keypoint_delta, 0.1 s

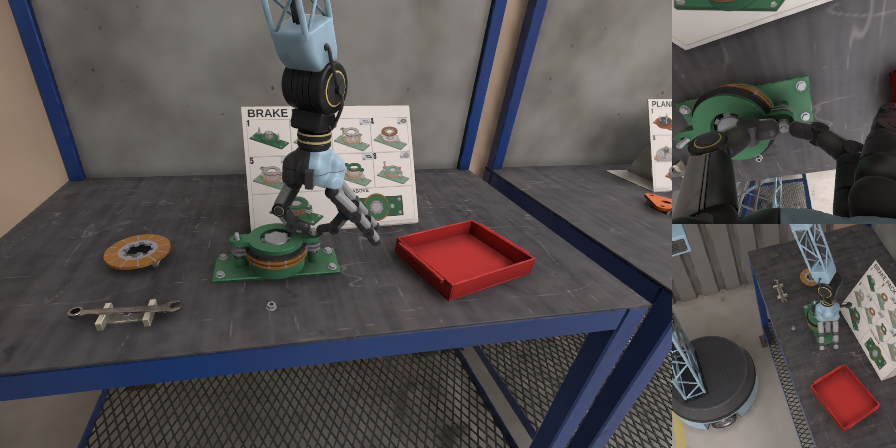R -31 370 630, 0 100 0, 100 0 -8, 11, tips 0 -18 158, 30 121 160, 0 16 160, -30 123 158. Base. Camera 447, 2 49 87, 100 -4 0

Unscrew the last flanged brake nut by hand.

R500500501506500504495500493t500499500i500503497m500498500r500501499 B500500500
